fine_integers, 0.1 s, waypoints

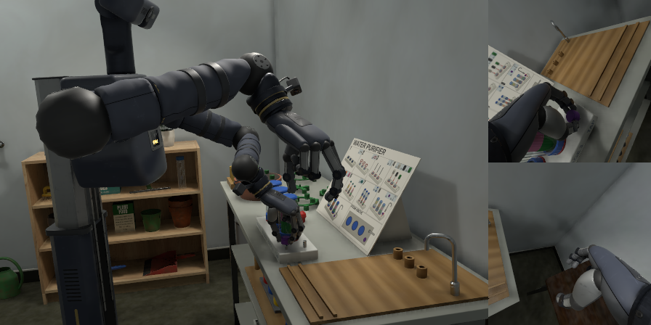R 484 -397 311, 0 0 -100, 79 -61 0, 62, tips 15 8 124, 24 85 125, 7 85 125, -10 40 66, -21 39 60. L 456 0 66, 5 6 -100, -95 31 -3, 18, tips 15 -28 124, 24 -61 125, 6 -62 125, -10 -43 56, -22 -42 51. Base. Camera 409 -1096 502, -5 98 -20, 100 4 -5
48416,-39743,31086,-28197,-13822,-12,6176,1453,841,12378,2373,8538,12520,655,8495,12542,-1013,4018,6594,-2148,3945,5970,45576,26,6620,-18003,24812,262,1795,1506,-2839,12413,2369,-6060,12546,648,-6210,12526,-1007,-4285,5608,-2198,-4201,5122,0,0,0

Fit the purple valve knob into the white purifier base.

48390,-39689,31135,-28214,-13832,-11,6179,1412,831,12376,2369,8478,12518,657,8491,12546,-1019,4023,6499,-2102,3950,5942,45637,93,5759,-18082,24896,-26,381,1574,-3945,12117,2272,-5569,12452,621,-5683,12318,-1021,-4239,5652,-2163,-4201,5122,1,0,0
